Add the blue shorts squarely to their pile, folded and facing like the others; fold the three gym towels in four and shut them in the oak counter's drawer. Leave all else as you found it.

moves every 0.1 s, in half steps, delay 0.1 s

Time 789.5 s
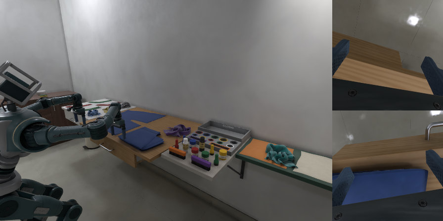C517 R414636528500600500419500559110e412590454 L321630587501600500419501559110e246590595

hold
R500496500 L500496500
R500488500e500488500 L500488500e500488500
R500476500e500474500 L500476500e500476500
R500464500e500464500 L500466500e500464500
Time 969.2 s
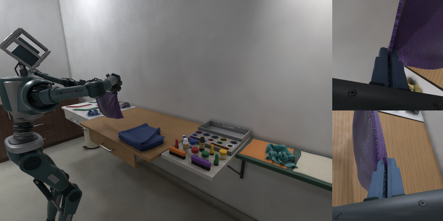C517 R398567589473557578555443561003e409540472 L335567645585529544479595477003e215533625

hold
hold
hold
hold
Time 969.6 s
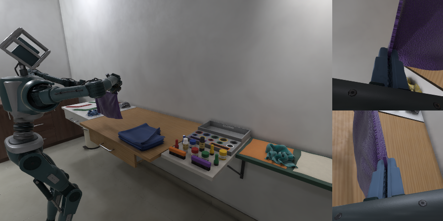C517 R398567589473557578555443561003e409540472 L335567645585529544479595477003e215533625

hold
hold
hold
hold
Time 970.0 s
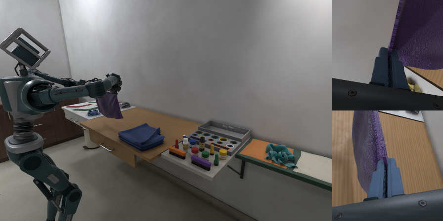C517 R398567589473557578555443561003e409540472 L335567645585529544479595477003e215533625

hold
hold
hold
hold
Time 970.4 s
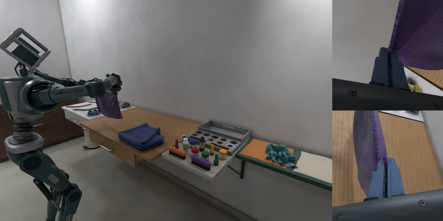C517 R398567589473557578555443561003e409540472 L335567645585529544479595477003e215533625

hold
hold
hold
hold
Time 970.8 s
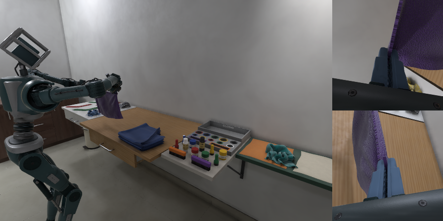C517 R398567589473557578555443561003e409540472 L335567645585529544479595477003e215533625

hold
hold
hold
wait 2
R502512498496502497500 L498514502498500502500
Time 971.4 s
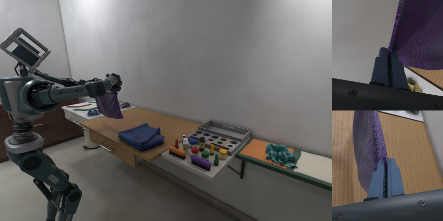C517 R398567589473557578555443561003e409540472 L335567645585529544479595477003e215533625

R502524500497504495500 L498526502496500501500
R502530502497504495500 L499532504496500501500
R502530502495504495500 L499532504495498503500
R504528503495504495500 L500530502495498503500
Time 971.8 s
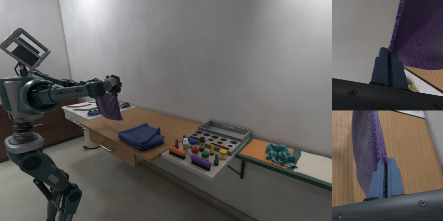C517 R398571590476559577554443561003e409541473 L335571646585531543478595476003e215534625

R504528503497504493500 L500530502495500503500
R504528503497504493500 L501530504495500503500
R506526503497504495500 L501528506
R507526505 L503526507495500503500
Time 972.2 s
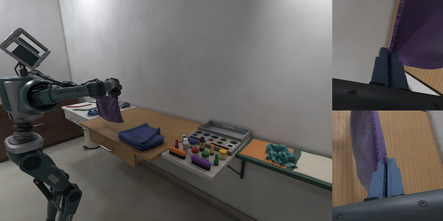C517 R398577590480562576554442561003e409541474 L335577646584534543476593473003e217535626

R509526507 L507524509495500503500
R513524510 L510526514495498503500
R516522514 L512526516495498505500
R520522517 L515522518
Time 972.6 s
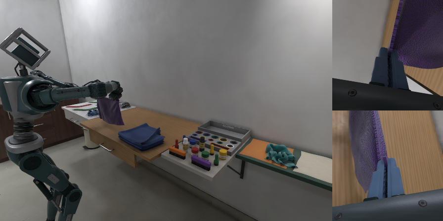C517 R399582592481563576554442562003e409543476 L336582648583537542474592470003e220536628

R521522519 L517522521495500503500
R521522519 L517522523495500503500
R521522521 L517524523495500503500
R521522519 L517524521495498503500
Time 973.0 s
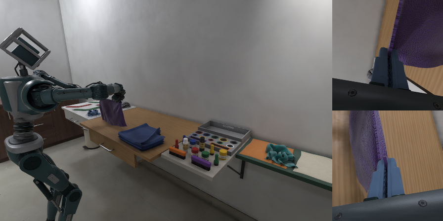C517 R403587596481563576554442562003e410546480 L340587652582540540472590468003e226536629

R521522519 L515524520495498505500
R520522517 L515524520
R518524517 L515524518497500504500
R520524517 L513526518495500503500
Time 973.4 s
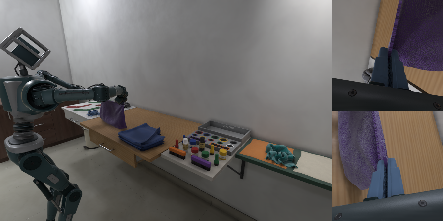C517 R407592601480563575554442562003e410549485 L344592656581544539469588465003e231536631

R520524517 L513526518
R518524517 L513528518498498502500
R518526515498502498500 L513528518496498501500
R520526515 L513526518495500503500
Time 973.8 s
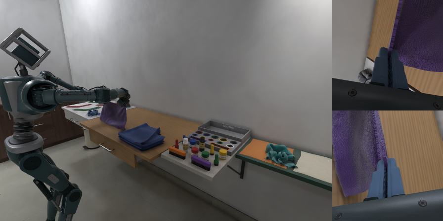C517 R410598604481563575554442562003e409553490 L347598660580546538467587463003e236538632

R520524517 L513526518
R520524517e495510521 L513528518497498504500
R518524515e495510519 L513526518
R513516508e497508510 L508516511
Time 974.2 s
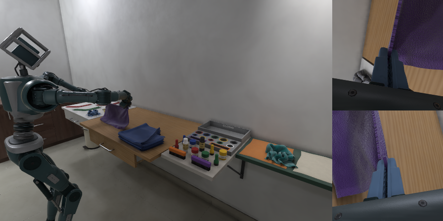C517 R413603608481563575554442562003e408556495 L351604664579549537465585461003e242540633

Re499502504 L501506504498500500500
hold
hold
hold
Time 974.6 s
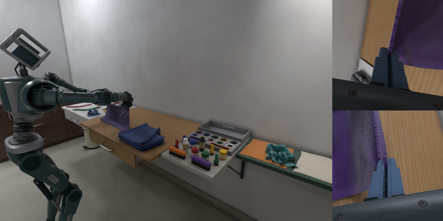C517 R415605609481563575554442562003e408557496 L352605665579550537465585460003e244541633

hold
hold
hold
hold
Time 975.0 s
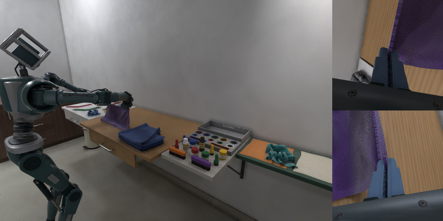C517 R415605609481563575554442562003e408557496 L352606665579550537465585460003e244541633

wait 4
R510510501498502500500 L505512505498498502500
R517522507 L511522510
R519528507496502499500 L511528510498498502500e524508502
R516526504496504499500 L509528507497500504500
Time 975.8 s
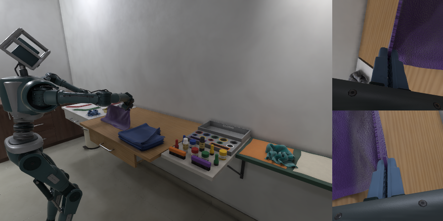C517 R416609610481564575554443562003e407559498 L353608666578551536464584459003e246542633

R512524500496504499500 L507526505497500504500
R512526498 L504528503495498503500
R512526500496502499500 L502530502
R508526499 L500528502498498502500
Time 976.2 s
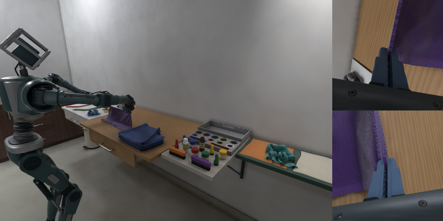C517 R418614611482565574555445562003e406562500 L355614667577553535462582458003e250544633

R505526497496504499500 L498530500498498502500
R503526492 L496528497498498502500
R500528488 L491530493498498502500
R496528483496502497500 L488528488498500502500
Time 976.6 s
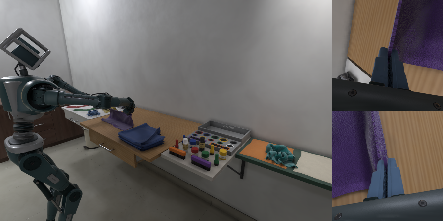C517 R418620610482566573556446563003e406564501 L355620666576555535462581457003e252547634

R495526481 L486530484495500503500
R493526479 L487528482
R491528476498502500500 L485530480498498502500
R491526476496502499500 L483528481498498502500
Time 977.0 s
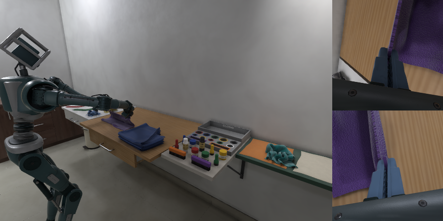C517 R416626607483567572556446563003e406566499 L353626663575556534460580455003e251551634

R491524478496502497500 L482526483498498502500
R491524478 L484526484498498502500
R493524479496502499500 L486526484498498502500
R495522481496502499500 L486524484498500502500
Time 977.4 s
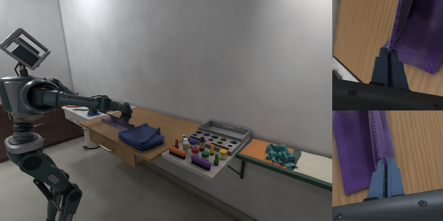C517 R413631603484568571556447563003e407567495 L350631659575558533459579454003e248554634

R493522481496502499500 L486522486498500502500
R491522480 L484522486498498502500
R491520480496504499500 L484522486498498502500
R491520480 L484522486498498502500
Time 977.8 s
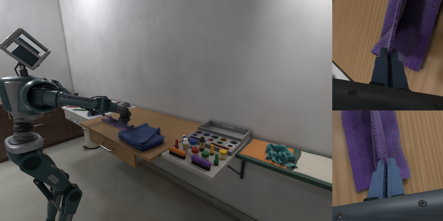C517 R410636599484570570557448564003e407567493 L347635655574559532459578453003e247557634

R491518480496502499500 L484520486498498502500
R491518480496502499500e503488494 L486518486
R491516480496502499500 L486518486498498502500
R491516480 L486518488
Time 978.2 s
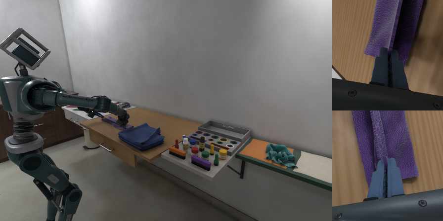C517 R407639596485571569557449564003e407566492 L345639652574560532458577452003e245559633

R496510487 L489512492
hold
hold
R505500497
R505500497498502500510 L496502501500500500508
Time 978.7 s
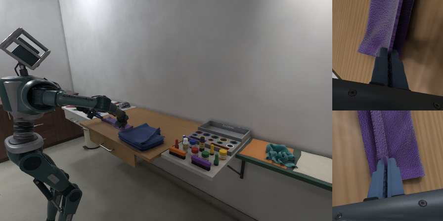C517 R406641594485571569557450565003e408566491 L343641651573560532458577452003e244561633

R505504493498502500508 L494504499
R503506490498502498514 L494506497498500500514
R501506492 L497506495
R501502496498500500500 L496504497
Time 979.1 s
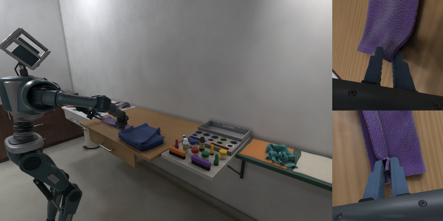C517 R406642592486572568558450564014e408565490 L342642651573560531458577452020e243561633

hold
R500500500
hold
L500500498
R499496496 L496498497
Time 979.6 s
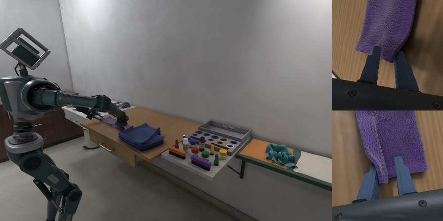C517 R406642592487573568558450565022e408565490 L342642650573560531458576451022e243562633

R499490490 L492492497
R500482486 L486484496
R501476482 L483480493
R499472482 L479476491
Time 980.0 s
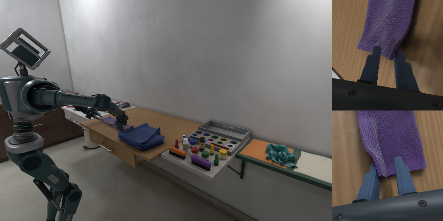C517 R406640590487572568558450565022e408563488 L340640649573560531458576451022e241560633

R496468485 L479472491
R493466491 L481468491
R493464495 L481464491
R490460499 L481454491
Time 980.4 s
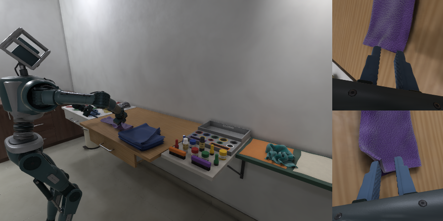C517 R405633587487572568558450565022e409558484 L335634647573560531458577451022e236556633

R486454502 L483446491
R483450506e500464500 L481440491e469458491
R483452506e502462500 L481440491e469460489
R489468504 L488462496e481472493
